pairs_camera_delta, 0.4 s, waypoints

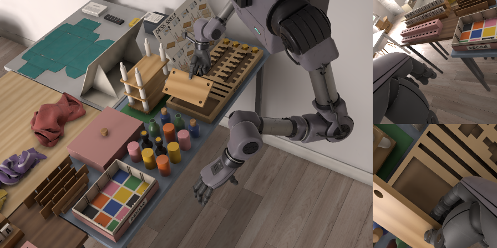R 23 -205 1785, -40 91 -9, 37 25 89, 4, tips 15 37 124, 21 56 125, 5 55 125, -12 42 57, -28 40 51. L 93 194 1232, 18 69 71, 96 -28 3, 96, tips 15 12 123, 26 -105 124, 5 -106 125, -16 -106 122, -40 -102 103. Base. Camera 1377, -9 -66 -75

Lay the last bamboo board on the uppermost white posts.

R: position x=-28 y=-7 z=-35 rotation rx=-16.5 ry=-7.6 rz=+22.4 grip=-4 thumb thumb_x=+5 thumb_y=+32 thumb_z=-16 index index_x=-1 index_y=-18 index_z=-8 middle middle_x=+0 middle_y=-15 middle_z=-9 ring ring_x=+0 ring_y=-1 ring_z=+0 little little_x=+0 little_y=+0 little_z=+0 | L: position x=+0 y=+0 z=+0 thumb thumb_x=+0 thumb_y=+0 thumb_z=+0 | base forward=+0 left=+0 turn_left=+0.0
